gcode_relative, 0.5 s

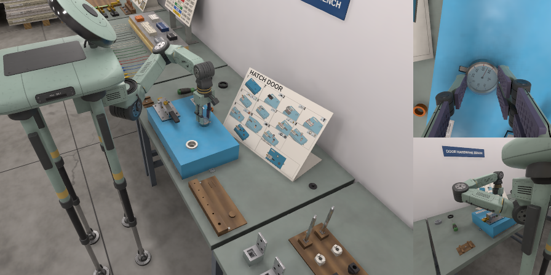R 545 -137 130, 0 1 -100, -97 -26 0, 41. Base. Camera 31 -1176 1042, 34 66 -67, 89 -45 0

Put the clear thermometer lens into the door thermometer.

G91 G1 X0.6 Y0.7 Z-11.2 A0.0 B0.0 C0.0 S34.9
